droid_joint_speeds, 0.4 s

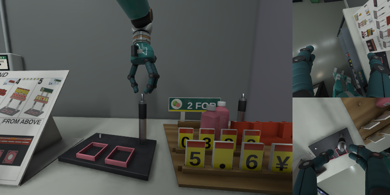R joints 138 -11 119 108 69 87 -74, 425 -304 220, 0 0 -100, -99 -15 0, 36, tips 0 -27 145, 12 26 146, -12 26 146. L joints 109 102 -54 123 -75 95 -19, 390 323 375, 50 1 -86, 30 -94 17, 126, tips 0 75 145, 12 -74 147, -12 -74 147. Torso joints 471. Base. Head -46 6. Camera 172 -66 226, 69 -71 -11, -72 -70 0

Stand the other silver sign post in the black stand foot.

[-0.01, 0.06, -0.03, -0.01, -0.03, 0.00, -0.01, 0.67, 0.000, -0.007, 0.000, 0.000, 0.006, 0.000, 0.000, 0.008, 0.000, 0.00, 0.00, 0.00, 0.00, 0.00, 0.00, 0.00, 0.00, 0.000, 0.000, 0.000, 0.000, 0.000, 0.000, 0.000, 0.000, 0.000, 0.000, 0.000, 0.000, 0.000, 0.00, 0.00]
